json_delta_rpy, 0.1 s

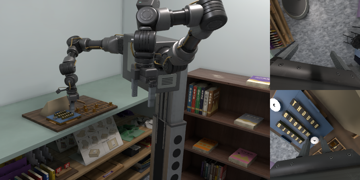R 395 -372 55, 0 0 -100, -12 -99 0, 33. L 383 505 420, 0 0 -100, 0 100 0, 110. Base. Camera 889 1362 762, -46 -84 -30, -88 47 4

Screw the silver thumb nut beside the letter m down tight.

{"right": {"rotation": {"roll": 0.0, "pitch": -0.1, "yaw": 12.2}}}
